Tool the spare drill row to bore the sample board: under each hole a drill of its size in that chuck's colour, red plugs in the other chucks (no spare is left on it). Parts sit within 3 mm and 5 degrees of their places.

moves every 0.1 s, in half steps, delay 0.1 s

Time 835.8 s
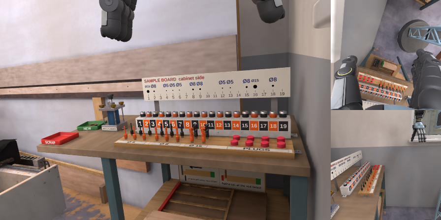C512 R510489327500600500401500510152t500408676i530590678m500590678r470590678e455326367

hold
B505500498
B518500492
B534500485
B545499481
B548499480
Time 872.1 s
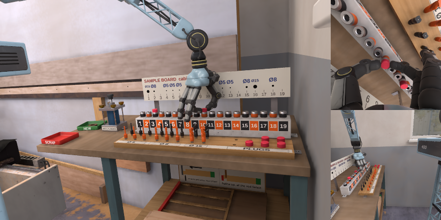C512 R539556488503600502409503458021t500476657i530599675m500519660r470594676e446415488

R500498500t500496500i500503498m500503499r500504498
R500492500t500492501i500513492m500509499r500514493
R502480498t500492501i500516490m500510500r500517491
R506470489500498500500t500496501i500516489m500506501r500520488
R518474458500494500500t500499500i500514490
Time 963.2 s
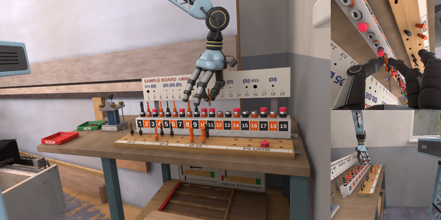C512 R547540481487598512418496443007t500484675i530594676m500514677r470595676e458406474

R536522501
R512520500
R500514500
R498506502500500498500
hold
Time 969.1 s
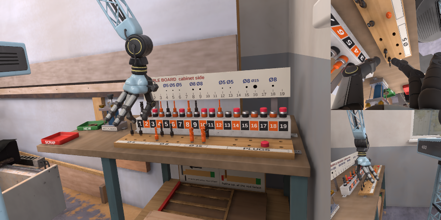C512 R473556486487598511423497436028t500473676i530623659m500525678r470623658e425387483

R500556500t500506500m500495500e526544515
R498544500t500506500m500495500e523534511
R500528498t500506500m500495500e515520506
R500512500t500506500m500495500e508508503
Rt500501500m500499500e502504500
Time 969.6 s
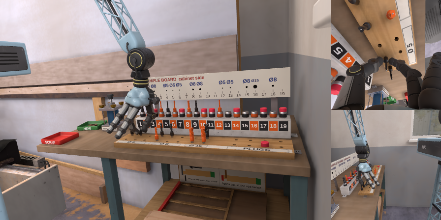C512 R474567486487598511423497436012t500482676i530622659m500517678r470623658e431396487

Rt500509496i500501499m500486494r500499500
Rt500518491i500497502m500472486r500496503
Rt500525487i500493505m500463479r500493506
R500496500t500523488i500492506r500494505
R500478500t500523488i500495504r500495504
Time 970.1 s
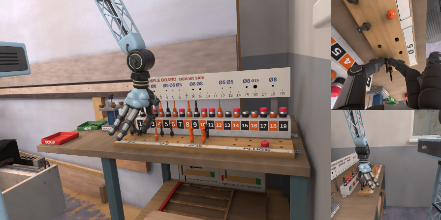C512 R473568486487598511423497436007t500485675i530616665m500515677r470616665e431396487

R504458499i500498501r500495503
R525440495r500496503
R552434491i500499500r500497502
R578440486t500523489i500495503r500495503
R593448484i500493504r500498501
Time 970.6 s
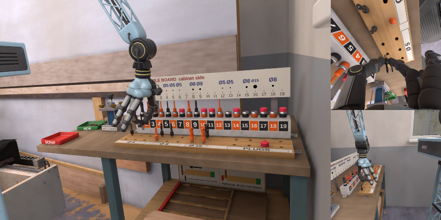C512 R478557485487598511423497436007t500485675i530608670m500515677r470610669e429389483

R599456483i500493504r500498501e532506488
R601460483r500497502e536512488
R603464483i500496502r500496502e542516487
R605466485e546518484
R607470486e548522484
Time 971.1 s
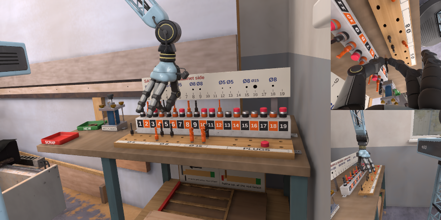C512 R504545481486598511423496436007t500485675i530600674m500515677r470604673e437390480

R605474485i500498501r500497501e552528485
R607476486e555532483
R608478488i500498501r500496502e557534479
R608484488r500495502e559540477
R608490490e564548476
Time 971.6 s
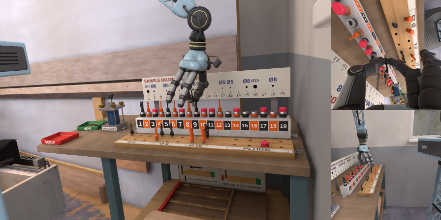C512 R531538478486598511423496436007t500485675i530598675m500515677r470599674e450398475

R608500494e566556476
R605508497502502498500e566562474
R582524505
R555536509
R527534512
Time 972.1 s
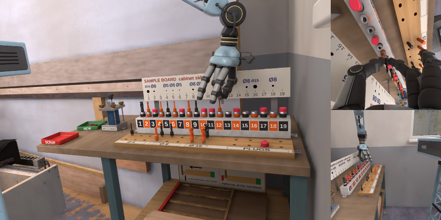C512 R558539476486598511423496436006t500485675i530597676m500515677r470595676e467413469

R509524507
R500512502
R498506500
hold
hold
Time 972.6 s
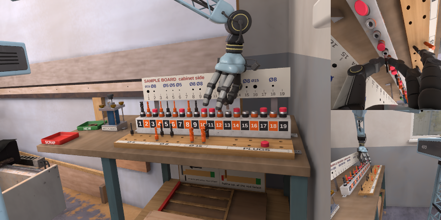C512 R561544478487598512423497437006t500485675i530597676m500515677r470595676e470419469

hold
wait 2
R500502500
R500506498
R500510498
R500512500
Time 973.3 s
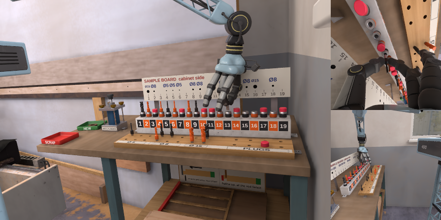C512 R561545478487598512423497437006t500485675i530597676m500515677r470595676e470419469

R500510500
R500510500498500502500
R502510500
R502512502498498502500
R502510500
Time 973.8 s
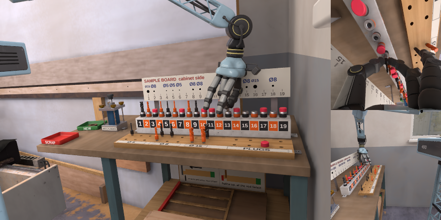C512 R562549478486598510423496436006t500485675i530597676m500515677r470595676e471422469

R500510500498500502500
R500512500
R500510500500500502500
R500504500
hold
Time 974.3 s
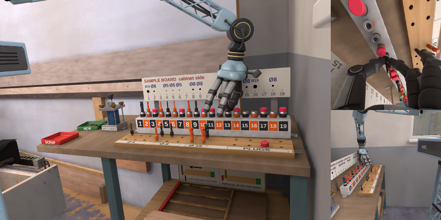C512 R562551478484598509423494436006t500485675i530597676m500515677r470595676e473425469

hold
R500500500t500514494m500477489
R500502500t500502499m500496499
Rt500499500m500501500
hold
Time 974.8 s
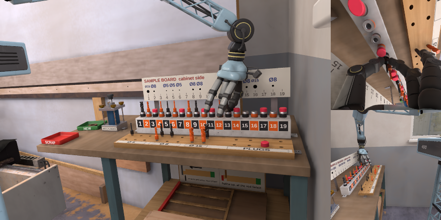C512 R562551478484598509423494436009t500484675i530597676m500516678r470595676e473425468

R500496500t500500499
R500492500t500499500m500500499
R500480500t500496500m500503500
R498464500t500491500i500512493m500508500r500513493
R488440498t500490500i500517490m500508500r500517491
R476426497t500493500i500516490m500505500r500517490
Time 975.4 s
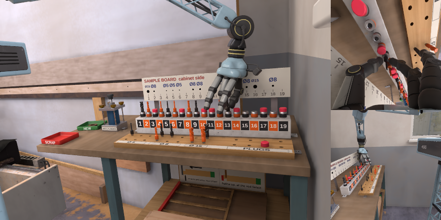C512 R562547478484598510423494436018t500479675i530599675m500520678r470597675e472422468

R450426496500502500500i500515489r500516489
R422442492i500512491r500513490e435420522
R403470489500502500500i500509493r500510492e428426525
R395496488500502500500i500505496e433436522
R395516488500502500500e441448519
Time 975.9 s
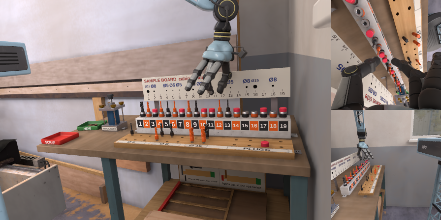C512 R547532476485598511422495437029t500473675i530623659m500525678r470622659e459403472

R397528489500502500500e447460517
R398538491
R401544489500502500500
R407550490
R412554491500502500500
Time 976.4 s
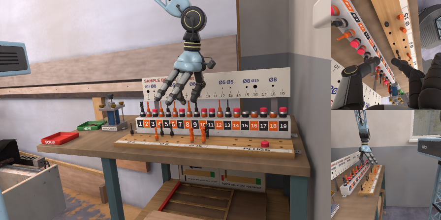C512 R521540473487598512421497439029t500473675i530625657m500525678r470624657e446393475

R430552493
R448546493
R474536495
R490524499
R500512500
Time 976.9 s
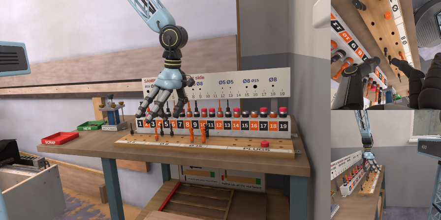C512 R505553472487598512420497439029t500473675i530625657m500525678r470624657e444393477

R500506500
hold
hold
hold
R500518500t500502500m500497500
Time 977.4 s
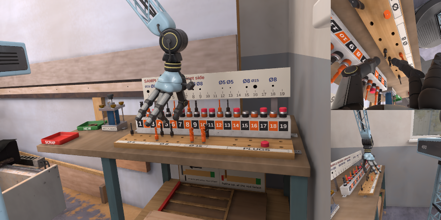C512 R505554472487598512420497439029t500473675i530625657m500525678r470624657e445394477

R502536500t500504500m500496500
R502554500500502500500
R500556500t500504500m500496500
R498544498t500504500m500496500e515534510
R500526500t500504500m500496500
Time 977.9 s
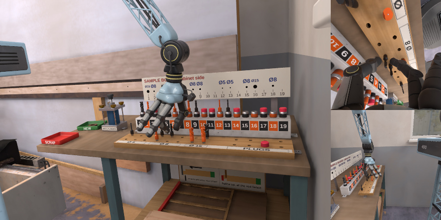C512 R505565472487598512420497440020t500477675i530625657m500520678r470624657e449401479

R500512500t500504500m500496500
Rt500504500m500496500
Rt500504500m500496500
Rt500501500m500499500
R500500500t500507497i500498501m500488495r500498502
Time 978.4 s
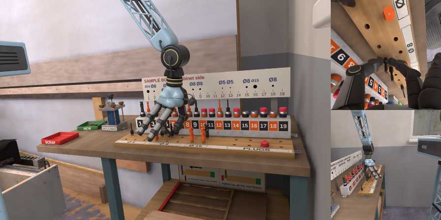C512 R505568472487598512420497440011t500481676i530625657m500516678r470624657e450404480

R500496500t500514494i500495505m500476489r500493506
R500478500t500521490i500493506m500468482
R504456499i500492506m500469483r500492506
R531444496t500522490i500492506m500468482r500492506
R561446494i500492506m500467482r500492506
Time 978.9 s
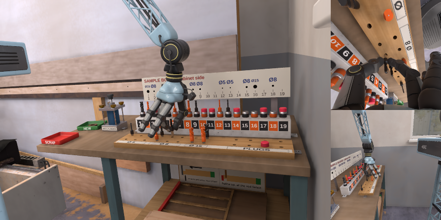C512 R506562471487598512420497440007t500483675i530616664m500513677r470616664e449401479

R588452493t500523489i500492505m500466481r500492505
R600458493i500492505r500492505
R606462492i500492505r500492505
R608466492i500492505r500492505
R608468492e545534480
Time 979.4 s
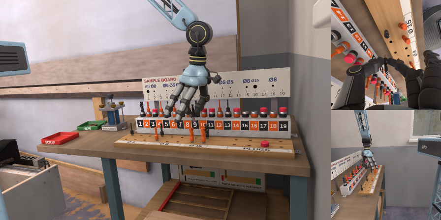C512 R529550469487598512420496440007t500483675i530604672m500513677r470604672e454401475

R608470494e545536478
R608472494e550542474
R609476498
R611480498
R608484504
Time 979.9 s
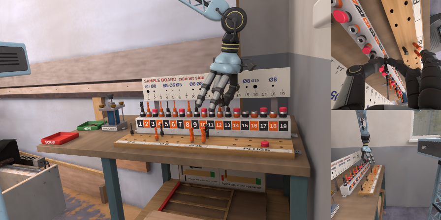C512 R558543468486598512420496440007t500483675i530599675m500513677r470599675e467412468

R591494510502502498500
R568504517
R538512515
R515516510
R502512502
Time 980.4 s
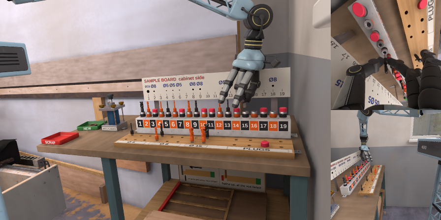C512 R576543471486598512420496440007t500483675i530599675m500513677r470599675e480426460

R498508500500500498500
hold
hold
hold
hold
R500504500
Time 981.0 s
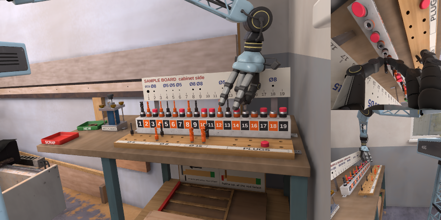C512 R576545471487598512420497440007t500483675i530599675m500513677r470599675e480427460

R500508500
R500512498
R500512500
R500510500
R500508500
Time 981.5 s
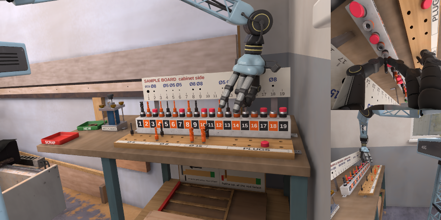C512 R576547471487598512420497440007t500483675i530599675m500513677r470599675e480429460

R500510500
R500510500
R500512500
R500512500
R498510500
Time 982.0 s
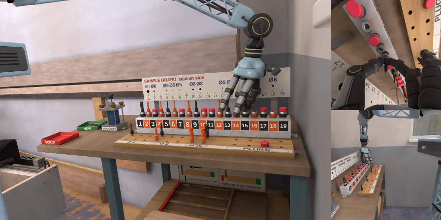C512 R576550471487598512420497440007t500484675i530599675m500513677r470599675e481430460

hold
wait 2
R500500500t500513495m500480491
R500502500t500501500m500498500
Rt500499500m500501500
hold
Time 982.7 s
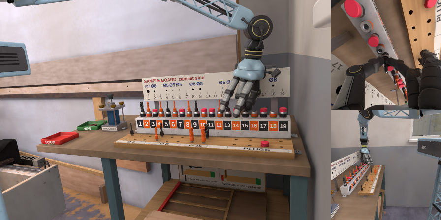C512 R576551471487598512420497440008t500483675i530599675m500514678r470599675e481431460

R500498500t500499499m500500499
R500492500m500500499
R500478500t500496500m500503500
R496460499t500492500i500512492m500508500r500512492
R489434494t500493501i500518488r500519488e481454510
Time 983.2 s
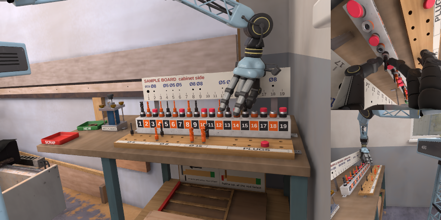C512 R576549471487598512420497440015t500479675i530600675m500518677r470599675e481430460

R475418487500502500500t500496501i500519487m500505501r500519487
R447426471500504500500i500514490r500513490
R421450458i500508493
R406482450500504502500i500505496r500505496
R402508447i500502498r500508493
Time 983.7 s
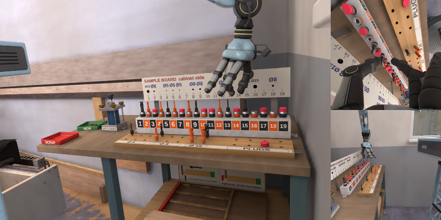C512 R564533464488598513418498442027t500474676i530622660m500524678r470618663e472411463

R402532445498504502500i500505496r500505496
R406544450r500504497e470472512
R409556452498504502500i500502498
R417562455
R432560461
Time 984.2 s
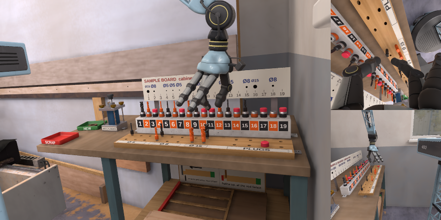C512 R539543451489598513416498445027t500474676i530625657m500524678r470624658e463400465

R451552472500502502500
R472540486
R491528495
R498514500
R500506500
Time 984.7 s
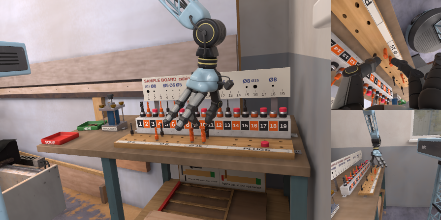C512 R531554446488598513416497446027t500474676i530625657m500524678r470624658e464401465

R500502500
hold
hold
hold
R500516500t500503500m500496500
R500532500t500505500m500495500
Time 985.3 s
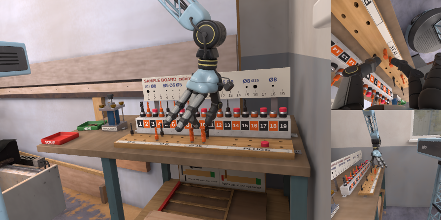C512 R531555446488598513416497446027t500474676i530625657m500524678r470624658e465402465

R500538500m500495500
R502528500t500505500m500494500
R500518500t500505500m500494500
R500508500t500505500m500494500
Rt500505500m500494500
